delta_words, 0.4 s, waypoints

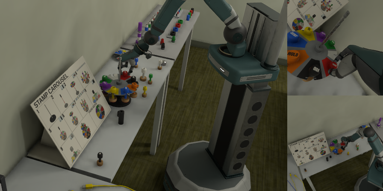R -14 949 1625, -2 100 0, -100 -2 -2, 12, tips 15 29 124, 15 66 125, 7 45 63. Base. Camera 1071, 5 55 83, 100 -9 0

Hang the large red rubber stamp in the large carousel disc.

R left 1 down 3 near 2 tipaway 0 close 12t501508498i501492498m500500500 B500500500
